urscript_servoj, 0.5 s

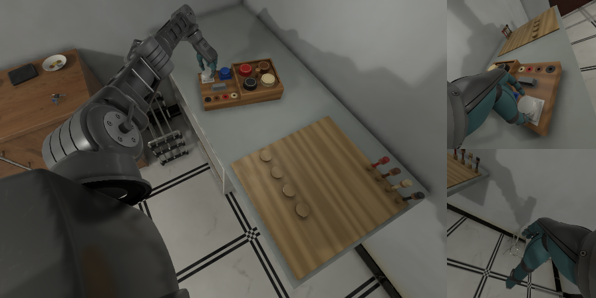R joints -54 54 47 131 58 -57 14, 368 -465 929, 0 0 -100, 100 0 0, 96, tips 15 -12 123, 21 106 124, 4 106 125, -13 107 122. L joints 27 65 0 20 90 -92 -113, 334 762 839, 0 0 -100, -65 76 0, 29, tips 8 -16 125, 22 -75 126, 7 -44 69, -10 -42 62. Torso joints 357. Base. Head 72 64. Camera 179 59 1500, 14 42 -90, 95 -31 0
servoj([-0.9508, 0.9485, 0.8201, 2.2798, 1.0180, -1.0014, 0.2459]) # right
rq_move(0) # right
set_thumb([0.015, -0.012, 0.123]) # right
set_index([0.021, 0.106, 0.124]) # right
set_middle([0.004, 0.106, 0.125]) # right
set_ring([-0.013, 0.107, 0.122]) # right
servoj([0.4650, 1.1319, 0.0048, 0.3543, 1.5696, -1.6097, -1.9689]) # left
rq_move(179) # left
set_thumb([0.008, -0.016, 0.125]) # left
set_index([0.022, -0.075, 0.126]) # left
set_middle([0.007, -0.044, 0.069]) # left
set_ring([-0.010, -0.042, 0.062]) # left
set_torso([0.357])
set_base([0.000, 0.000, 0.0000])
set_head([1.2551, 1.1174])

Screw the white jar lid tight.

servoj([-0.9512, 0.9480, 0.8209, 2.2790, 1.0186, -1.0013, 0.2444]) # right
servoj([0.4550, 1.1322, 0.0094, 0.3623, 1.5740, -1.6091, -1.9655]) # left
rq_move(239) # left
set_thumb([0.013, -0.035, 0.121]) # left
set_index([0.017, -0.055, 0.122]) # left
set_ring([-0.010, -0.042, 0.061]) # left
set_base([0.000, 0.000, -0.0002])
set_head([1.2533, 1.1174])
